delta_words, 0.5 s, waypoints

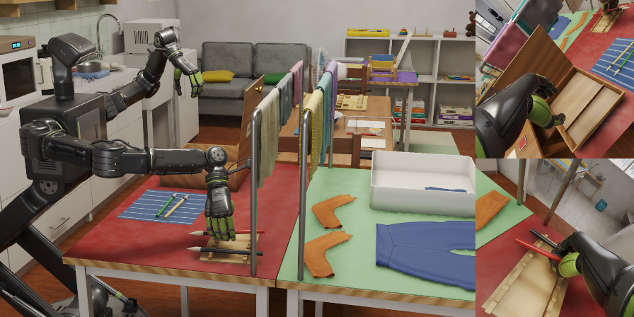R -24 700 1503, 18 98 -1, -3 0 -100, 0, tips 15 44 122, 21 53 125, 4 52 124, -12 49 122, -27 62 109. L -194 431 2179, 1 100 1, -84 0 55, 50, tips 15 -14 124, 21 -79 126, 4 -80 126, -12 -80 122, -28 -81 109. Base. Camera 1527, 0 30 95, 100 1 0

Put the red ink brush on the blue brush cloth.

R left 3 up 6 away 1 tipleft 1t501507497i500495498m500499499r500501500l500499500 L right 0 open 1t500500500m500500500l500500500 B500500500
